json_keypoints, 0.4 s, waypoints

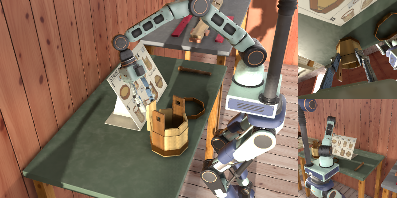R 393 389 986, -45 14 -88, -29 -96 -1, 57. Base. Camera -81 1519 1856, 31 -76 -57, -93 -36 -3
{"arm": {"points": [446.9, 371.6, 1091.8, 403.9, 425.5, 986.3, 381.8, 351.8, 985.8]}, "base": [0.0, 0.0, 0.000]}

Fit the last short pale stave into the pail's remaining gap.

{"arm": {"points": [437.8, 373.8, 1089.3, 394.0, 423.5, 983.7, 374.0, 358.8, 983.3]}, "base": [0.1, -0.1, 0.000]}
